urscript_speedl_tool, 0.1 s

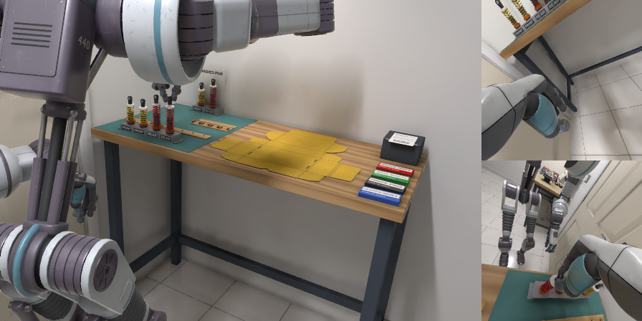R -223 326 1392, 1 100 0, -78 0 -63, 1, tips 22 42 153, 24 72 155, 8 55 93. L -442 645 1131, 0 100 0, -19 0 -98, 20, tips 22 -38 153, 30 -78 154, 6 -78 154. Base. Camera 1333, 2 36 93, 100 -6 0

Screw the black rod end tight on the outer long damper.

speedl(in_tool([-0.002, 0.000, 0.004, 0.02, -0.02, 1.68]), a=5) # right
rq_move(255) # right
set_thumb([-0.004, 0.012, 0.000]) # right
set_index([0.000, 0.000, 0.000]) # right
set_middle([0.000, 0.000, 0.000]) # right
speedl(in_tool([0.000, 0.000, 0.000, 0.00, 0.00, 0.00]), a=5) # left
rq_move(212) # left
set_thumb([0.000, 0.000, 0.000]) # left
set_index([0.000, 0.000, 0.000]) # left
set_middle([0.000, 0.000, 0.000]) # left
set_base([0.000, 0.000, 0.00])
